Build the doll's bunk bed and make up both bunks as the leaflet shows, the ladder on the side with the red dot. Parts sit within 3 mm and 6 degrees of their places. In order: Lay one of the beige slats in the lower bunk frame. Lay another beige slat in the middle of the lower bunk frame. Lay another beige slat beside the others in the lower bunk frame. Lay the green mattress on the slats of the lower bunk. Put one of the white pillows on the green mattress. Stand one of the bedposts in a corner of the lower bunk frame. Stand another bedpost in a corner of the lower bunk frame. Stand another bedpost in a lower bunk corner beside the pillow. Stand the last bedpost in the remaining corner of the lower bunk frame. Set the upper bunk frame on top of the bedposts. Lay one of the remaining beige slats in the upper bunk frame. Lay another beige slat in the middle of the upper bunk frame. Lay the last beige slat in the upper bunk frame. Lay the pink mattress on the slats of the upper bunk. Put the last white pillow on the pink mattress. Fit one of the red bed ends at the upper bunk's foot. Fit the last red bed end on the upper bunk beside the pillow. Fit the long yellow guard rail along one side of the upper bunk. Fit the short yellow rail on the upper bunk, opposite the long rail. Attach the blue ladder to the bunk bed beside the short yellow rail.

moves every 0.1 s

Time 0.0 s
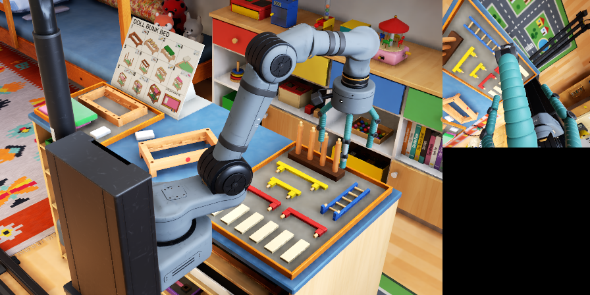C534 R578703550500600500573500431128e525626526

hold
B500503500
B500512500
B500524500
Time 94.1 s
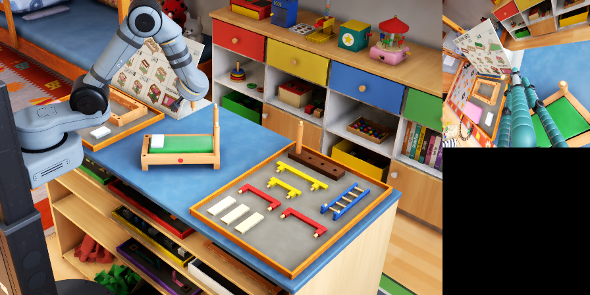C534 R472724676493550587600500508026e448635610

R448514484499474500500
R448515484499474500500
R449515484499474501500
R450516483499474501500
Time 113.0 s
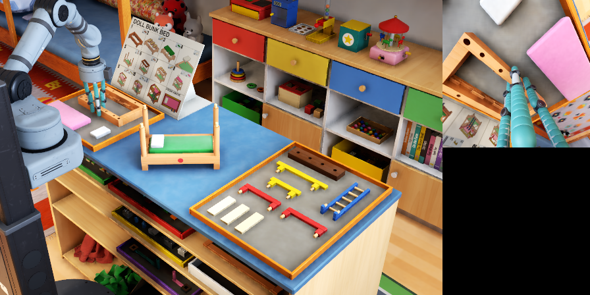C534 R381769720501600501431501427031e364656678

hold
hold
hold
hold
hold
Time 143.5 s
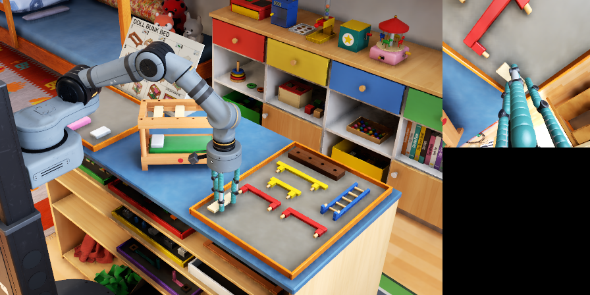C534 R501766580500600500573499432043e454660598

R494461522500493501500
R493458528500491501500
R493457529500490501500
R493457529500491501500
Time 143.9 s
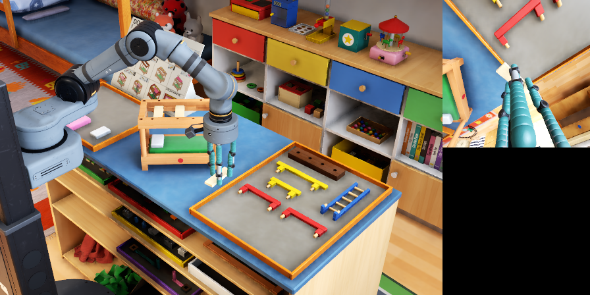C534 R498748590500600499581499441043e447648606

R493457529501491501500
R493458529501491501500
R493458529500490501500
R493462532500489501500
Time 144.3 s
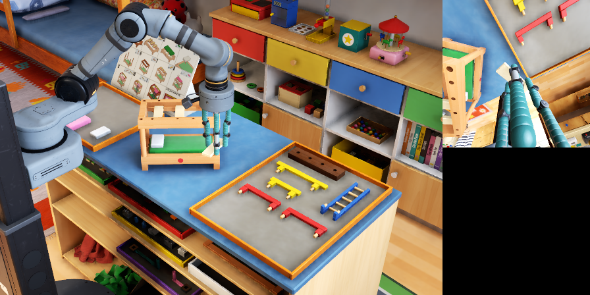C534 R495730603500600499588499453043e439639614

R492467538501488501500
R490478544501486501500e486494522
R489488548500484500500
R488496550500484500500
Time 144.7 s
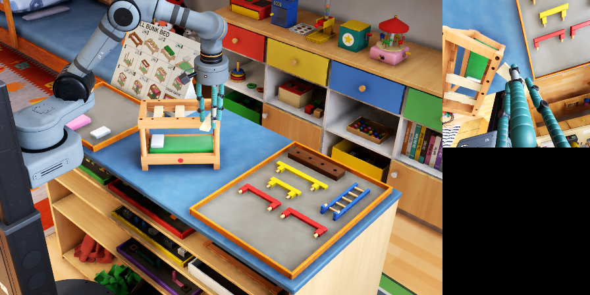C534 R491719621500600500596500472043e432635623

R488499550500484500500
R488500550500483501500
R489501548501484501500
R492506535501489500500
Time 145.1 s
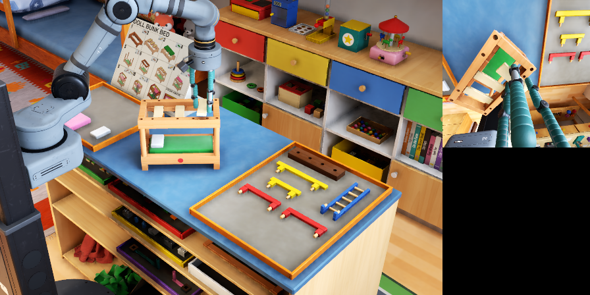C534 R486719640500600499600500494043e429635633

R495509520501494500500
R498507509501497500500
R499504504
R500502502500499500500
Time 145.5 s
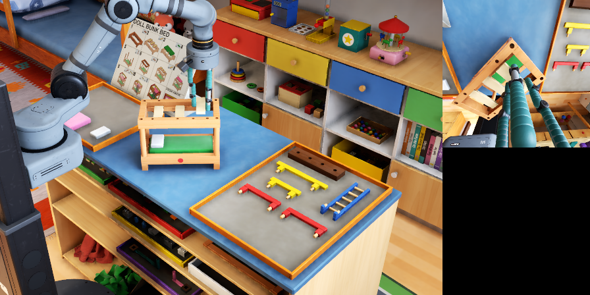C534 R484722648500600500600500503043e428636636

hold
R500500500
hold
hold
R500501500
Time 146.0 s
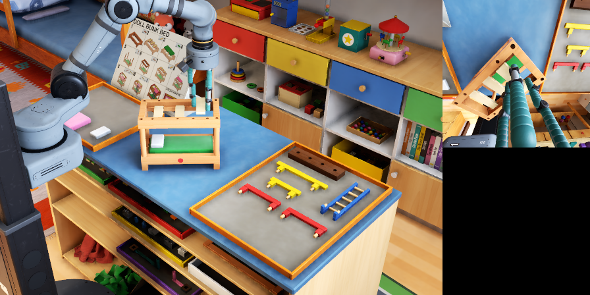C534 R484722649500600500600500504043e428636636

R501502499
R501503499
R500504500
R500505500
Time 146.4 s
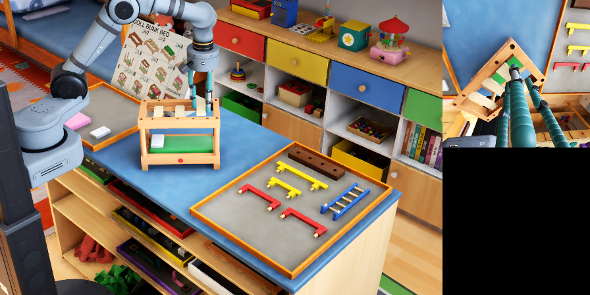C534 R484724649499600500600501504043e429636636

R500505500
R500505500
R500505500
R500505500
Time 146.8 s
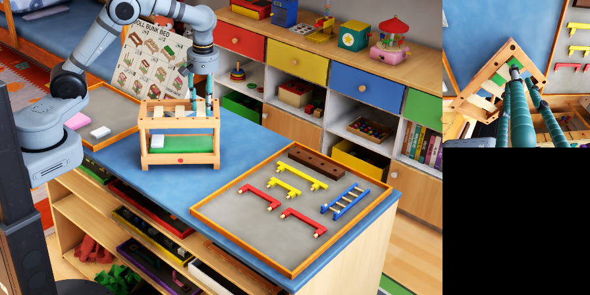C534 R484726648499600500600501504043e429637636

R500505500
R500505500
R500505500
R500505500
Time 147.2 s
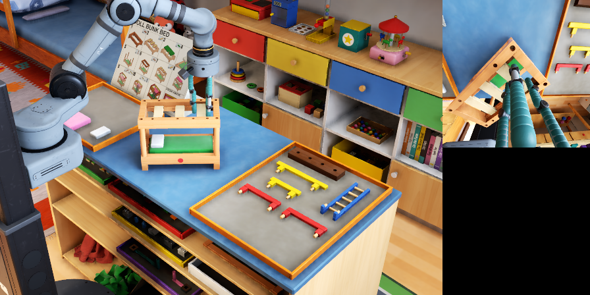C534 R484728648499600500600501504043e429637637

R500505500
R500504500
R500502500500500499500
R500500500500500500500
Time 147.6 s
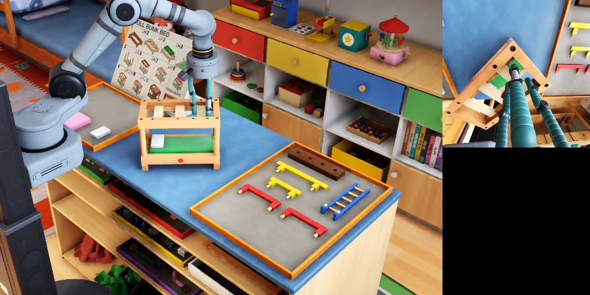C534 R484730648500600500600500504043e429638637

hold
hold
hold
hold
hold
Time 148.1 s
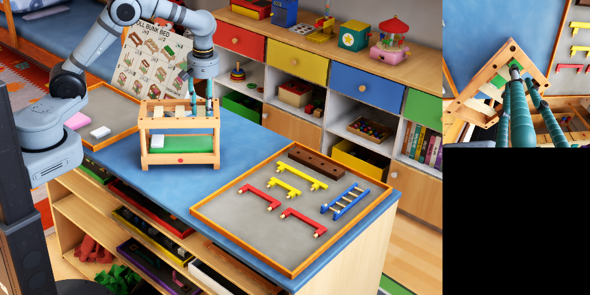C534 R484730648499600500600501503043e430638637

R500500500500500500510
R500500500500500499509
hold
hold
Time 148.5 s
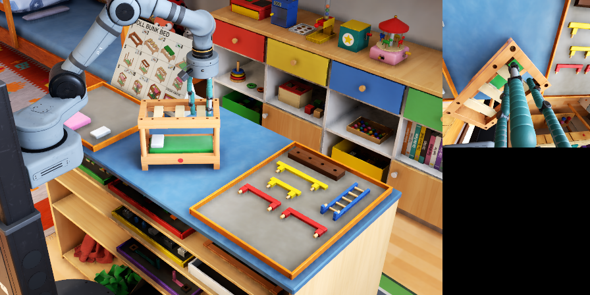C534 R484729648500600500600500504052e429637637

R500500500
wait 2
R500489500
R497479501500498501540
R481483508500490500540
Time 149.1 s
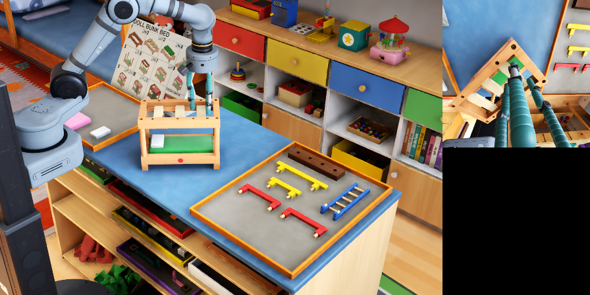C534 R483724649500600500600500506053e428636636

R464493516500481500540
R454498521499476500540
R451499522499474500540
R451500521500474501540
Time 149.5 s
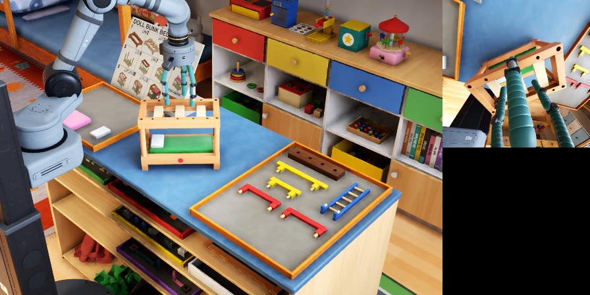C534 R463723658501600500591499542085e412629639

R451500521500474501540
R451500522500474501539
R450500523499474501500
R451502522499474501500
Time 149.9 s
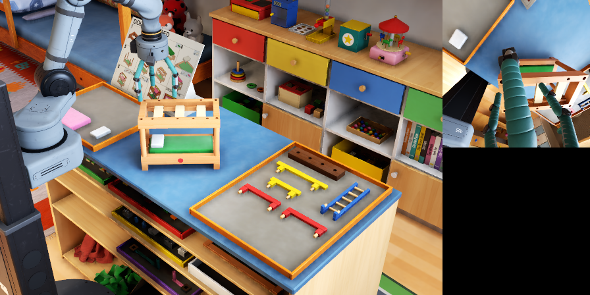C534 R442723668501600499567500574120e396625641

R451504521500474501500
R452509521500475501500
R453514521500475501500e474500508
R455520520500476501500
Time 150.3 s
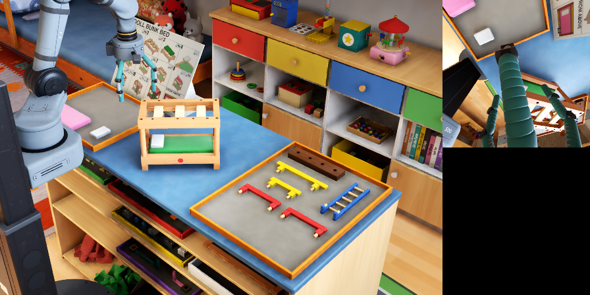C534 R421728677500600499533500594128e383624643

R455523519500477500500
R457524519500477500500
R457524519500477501500
R456524520500477501500
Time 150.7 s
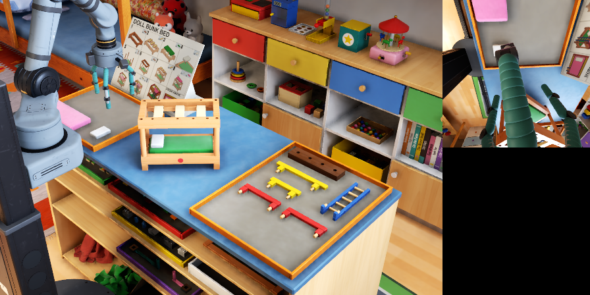C534 R402739685500600499499501600128e376625649

R456524520501477500500
R456523520501477500500
R456523519501477501500
R457524519501477501500
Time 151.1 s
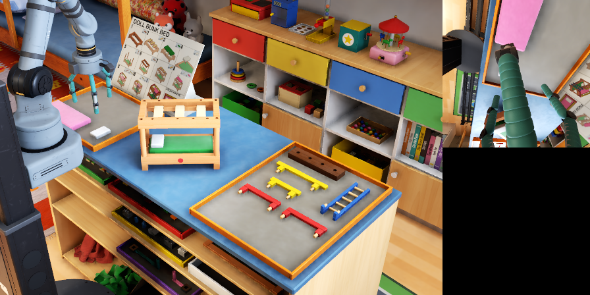C534 R384748693501600499468501595128e369629659

R457524519501477500500
R456523520501477500500
R457522520501478501500
R466519516501482501500
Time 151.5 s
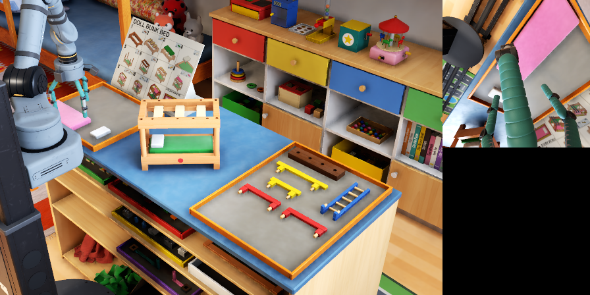C534 R363760702501600499434501576128e359635670

R476514512501487501500
R487507506501493501500
R495502502501497500500
hold
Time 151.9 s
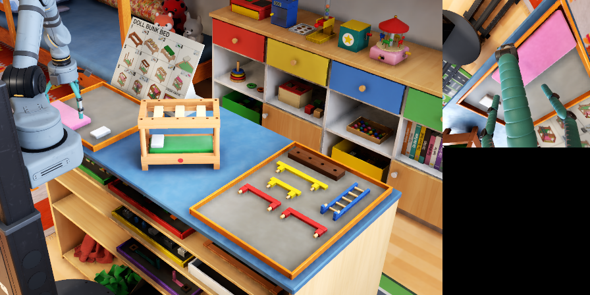C534 R358763704501600500427501568128e355638673

hold
hold
R502511502500499501500e500510505
R503520503499498501500e502517513
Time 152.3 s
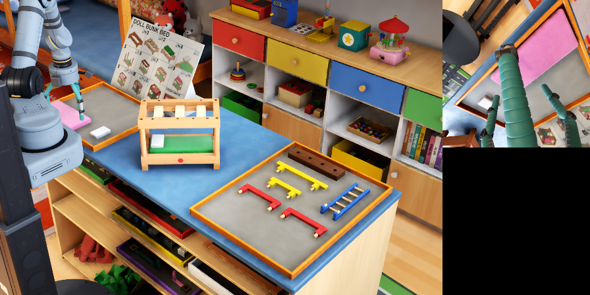C534 R359766704500600500427500568128e355640674

R501519502e502514513
R501513502e501508508
R500506500e500504503
Re500501501
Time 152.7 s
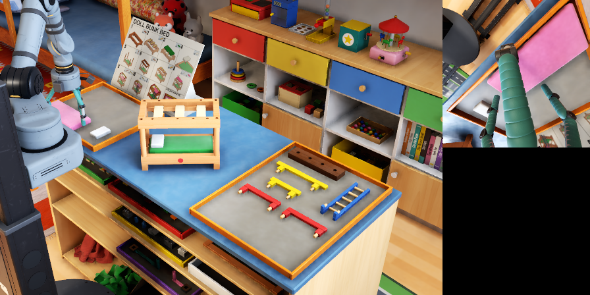C534 R359770705500600499426500567128e356644678

R500500500
R500500500501500500471
R500500500
hold
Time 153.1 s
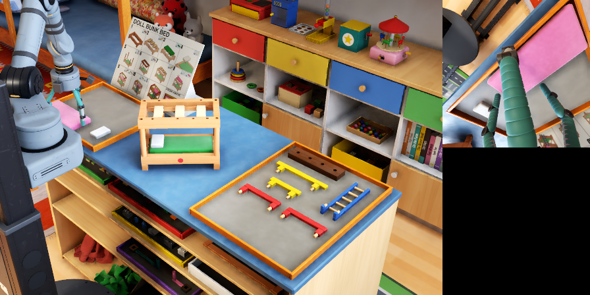C534 R359770705500600500426500567119e356644678

hold
hold
hold
hold
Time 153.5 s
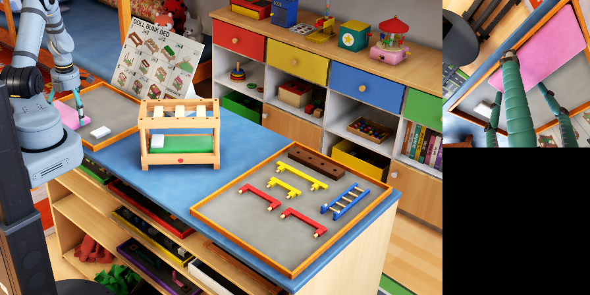C534 R359770705499600500426499567110e356644678

hold
hold
hold
R501491501
R503478499500501499500
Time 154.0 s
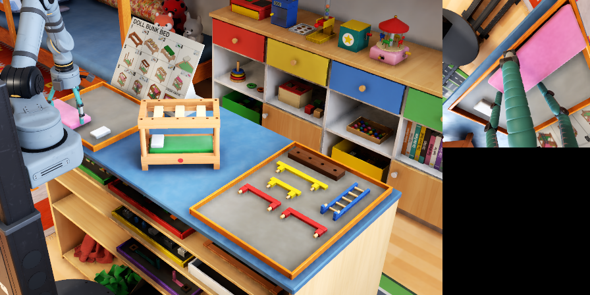C534 R359767705500600500426500567109e356642677

R512469492499509499500
R524467485499517500500
R533469480500523500500
R537471477499527500500
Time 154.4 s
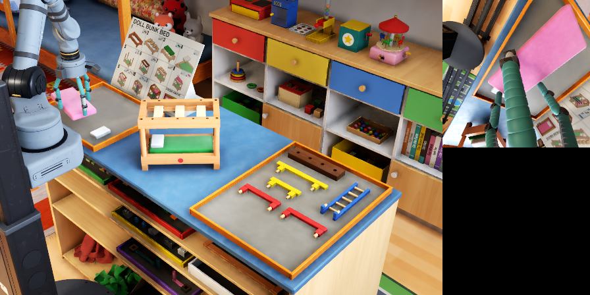C534 R370753698500600501447499585109e360633665

R538472476499528500500
R538472476499528500500
R538473476499528500500
R539473476499528500500
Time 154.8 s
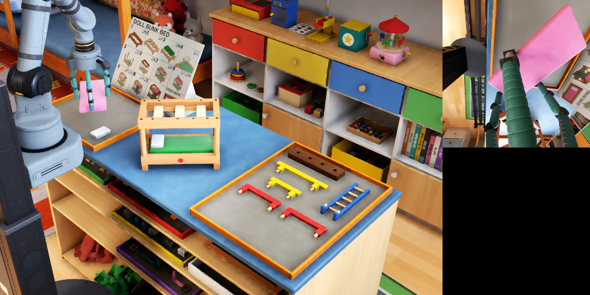C534 R386741688500600501487499599109e367625652

R539473476499528500500
R538472476499528500500
R538472477499528500500
R539472477499528500500
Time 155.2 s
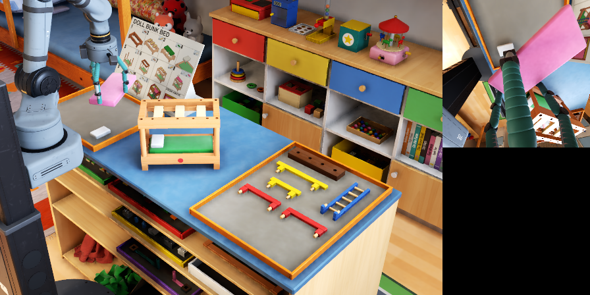C534 R403728678500600501529499596109e370622641

R539474476499528500500
R539477476499528500500e509500492
R539482477499527500500e512501497
R538488477499527500500
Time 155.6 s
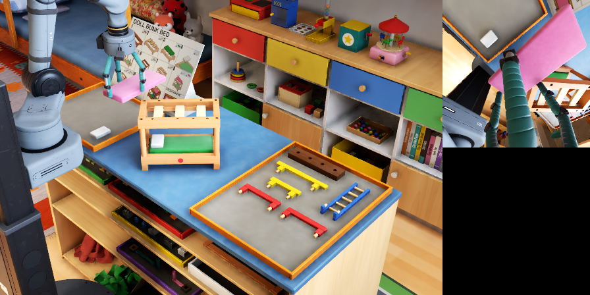C534 R420719667500600500565500576109e374621637

R539494477500528500500
R539498476500528500500
R538499477500527500500
R538500477500527499500
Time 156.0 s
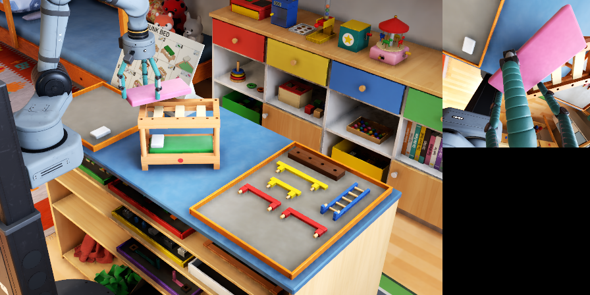C534 R436718657499600500591501542109e385622636

R538500477500527499500
R536501477500526499500
R529504482500521499500
R520506488500514500500
